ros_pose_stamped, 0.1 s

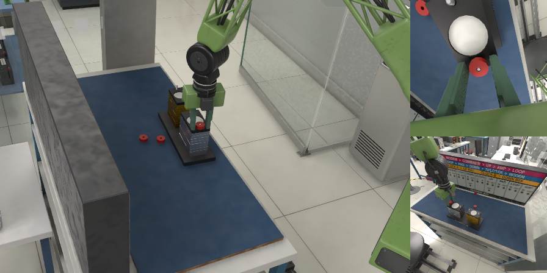R 751 32 131, 1 0 -100, -65 -76 0, 34. Base. Camera 181 993 973, 39 -68 -62, -83 -56 9
pose: {position: {x: 0.7514, y: 0.0319, z: 0.1308}, orientation: {x: 0.938, y: -0.347, z: 0.003, w: 0.000}}
gripper: {position: 0.0342}
base: {forward: 0.0000, left: 0.0000, turn_left: 0.000}

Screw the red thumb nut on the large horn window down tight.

pose: {position: {x: 0.7514, y: 0.0319, z: 0.1308}, orientation: {x: 0.961, y: -0.276, z: 0.003, w: 0.000}}
base: {forward: 0.0001, left: 0.0000, turn_left: 0.000}
